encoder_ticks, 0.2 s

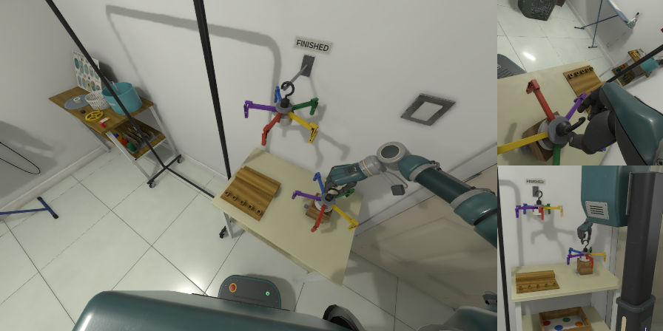R joints 60 65 -78 85 117 -69 -87, 476 -280 214, -1 0 -100, -8 100 0, 23, tips 15 20 124, 15 73 126, 6 44 74, -10 40 66, -21 39 59. Torso joints 842. Base. Camera 127 4 789, 60 8 -80, 13 -99 0
2735,2788,1166,3012,3385,1265,1056,23,15,20,124,15,73,126,6,44,74,-10,40,66,-21,39,59,842,0,0,2048

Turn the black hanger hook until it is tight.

2775,2806,1156,3038,3394,1246,1081,25,15,18,124,15,76,126,6,44,74,-10,40,66,-21,39,59,842,0,0,2048
